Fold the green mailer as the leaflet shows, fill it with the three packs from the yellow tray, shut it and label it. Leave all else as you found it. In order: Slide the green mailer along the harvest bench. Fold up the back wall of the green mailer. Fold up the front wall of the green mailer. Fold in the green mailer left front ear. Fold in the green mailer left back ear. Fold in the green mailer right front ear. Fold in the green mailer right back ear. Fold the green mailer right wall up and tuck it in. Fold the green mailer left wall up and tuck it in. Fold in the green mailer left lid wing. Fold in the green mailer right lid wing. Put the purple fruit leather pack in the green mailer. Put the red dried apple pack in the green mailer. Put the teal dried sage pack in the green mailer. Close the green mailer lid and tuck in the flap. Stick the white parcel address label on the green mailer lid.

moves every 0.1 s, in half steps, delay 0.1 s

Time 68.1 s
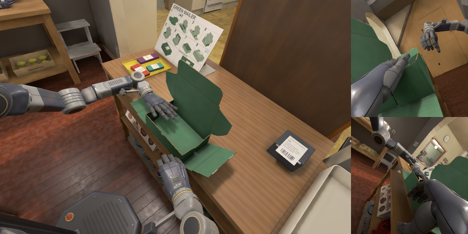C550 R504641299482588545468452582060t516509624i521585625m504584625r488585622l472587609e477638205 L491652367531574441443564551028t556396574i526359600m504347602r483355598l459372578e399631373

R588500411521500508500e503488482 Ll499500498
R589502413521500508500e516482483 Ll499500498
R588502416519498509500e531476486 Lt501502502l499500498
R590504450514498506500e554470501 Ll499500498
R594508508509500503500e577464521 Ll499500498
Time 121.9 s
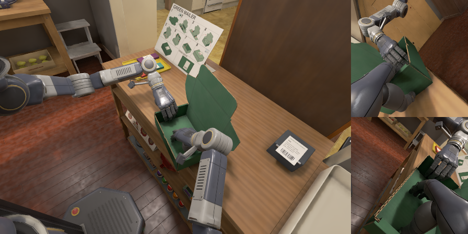C550 R516650333499600502441498581087t515496625i521598625m504598625r487599622l472599605e521612239 L498649372526595481462528588004t514460622i520441624m504440623r487438621l472435609e407623388

R469522488498496501500t504497500 L458498500495494497500 B515503488
R471522488499496502500e493512490 L458500498495492497500 B515503488
R471522488499496502500e493510490 L458500498 B515503488
R473522487498496501500t504497499 L458498500493494498500 B515503488
R474522489498496501500 L460500499493494498500 B514503489
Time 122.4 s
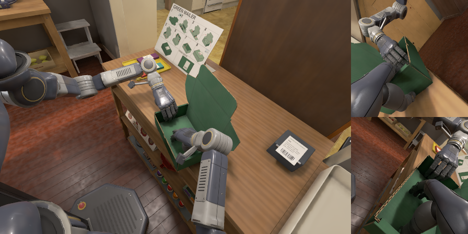C550 R516650333500600502442498581089t515495625i521598625m504599625r487599622l472599605e524612238 L498649372526595481461528588004t515460622i520441624m504440623r487438621l472435609e407629392

R476522488498496501500 L465500500495494497500 B513503490
R478522490 L467498501 B511503491
R481522491499498502500m499494501 L471500502495496497500m500508496r500503499 B510502492
R485522492t503499500m499494501 L476500503 B508501493
R489522491498498501500t503500500 L480498504493496498500 B506501495
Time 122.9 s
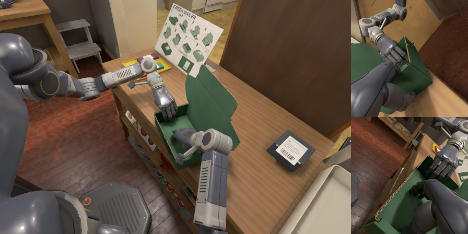C550 R515650333499600502442498581089t515494624i521598625m504598625r487599622l472599605e526614238 L499649372526595481462528588004t515460622i520441624m504440623r487438621l472435609e409633393

R495522491 L485500505e482506495 B504501496
R498522492t503500500 B503501498
Rt503500500 L493498506495498497500
hold
Rt503501500
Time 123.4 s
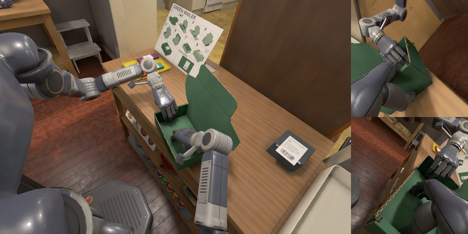C550 R516650333499600502441498581089t515494624i521598625m504599625r487599622l472599605e527614238 L498649372526595481461528588004t515460622i520441624m504440623r487438621l472435609e408633394

Li500514495
hold
Rt503501501
Rt503502501
hold
Rt503502501m500493501 Lm501509495r501503499
hold
R498500501500500500500 L500500500502500508500t502485494i500511496m500508495
Rt503502501 L504500501508498521500t502486495i500510497m500507496r500502499
Rm500495501 L506502500505496530500t502487495l500504500
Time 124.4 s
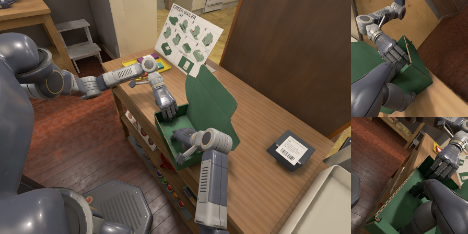C550 R515650333500600502441498581085t517496625i521598625m504594626r487599622l472599605e527614238 L499649372518597485459521589004t515460622i522442625m504440623r488439620l472437609e411630397

Rt499500500m500500501 L504504501500496534500t501488496r500501500
L504504499498498536500t501487496m500508497
R500502500t498500499m500501500 L501502498498498536500m500507497l500504499
Rm500502500 L499500498498500534500
Rt498500499 L497500497497500532500t502485495
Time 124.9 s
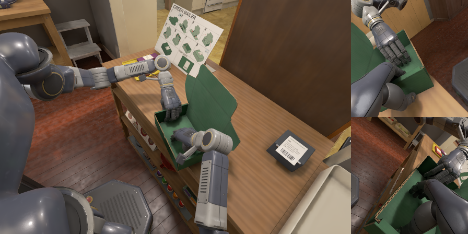C550 R516650333499600502441498581086t516496624i521598625m504595626r487599622l472599605e527614238 L499649372487598485454507588005t514462623i522443625m504442622r488440620l472440608e423621402

Rt498500500m500503500 L497498497496500528500m500506498
L497496497496500520500t503484494i499508497e529478506
Rm499503500 L499496496496500514500l499501500
Rt499499500
Rt499499500m499503500
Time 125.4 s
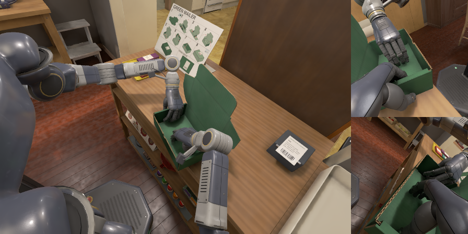C550 R516650333499600502441498581086t515496624i521598625m504597626r487599622l472599605e527614238 L498648371470594482453502588005t514462624i521443625m504443622r488440620l472441608e429617403

hold
Rt499499500m500503500
L499500498t505475489i499513495m501508497r500501500l500501500
L498506501497500505500t506471486i499515494m501509497r500502500
L498512501496500507500l500502500
Rm500502499 L498516501498500507500t505471486i499515493m500509496r500502500
Rt501500499m500501499 L496522501497498509500
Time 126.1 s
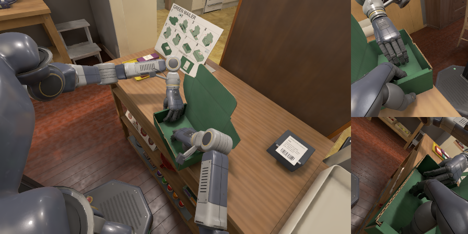C550 R516650333500600502442498581089t514495625i521598625m504600625r487599622l472599605e527614238 L498649371469593481454502589004t515462624i521444625m505443622r488441620l472442608e430617403

Rt501500500 L496526501495498512500r500502500l500502500
Rm500498501 L496530501494498514500t505468483i499516493m500505500l501501500
Rt501500500m500498501 L496532501493498519500
Rt502500500 L494532502493498519500
Rm500499500
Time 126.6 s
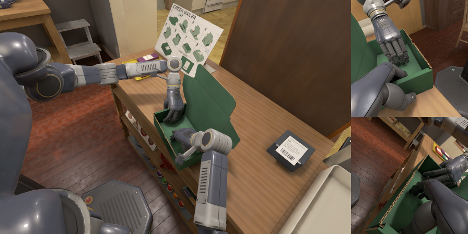C550 R515650333500600502441498581089t514495624i521598625m504599625r487599622l472599605e527614238 L498649371467592481455502589004t515462623i523444625m504443623r488443620l472443609e432616403

L492532502492496517500
Rt501501500
Rm500499500
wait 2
R501502502 L492524500500494506500t504470485
R501504502t501501501 L492518500507494494500t503472487i497514494m501504498
L491512498507496489500t503475489i497513495
